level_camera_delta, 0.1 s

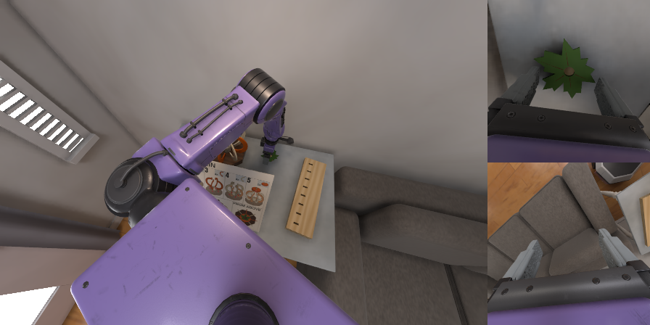R 564 241 -263, 0 100 0, -77 0 64, 94. L 127 726 466, 0 100 0, -29 0 -96, 92. Base. Head 40 60. Camera 761, 0 87 50, 100 0 0

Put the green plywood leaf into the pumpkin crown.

R500500500 L500500500500500500481 B500500500
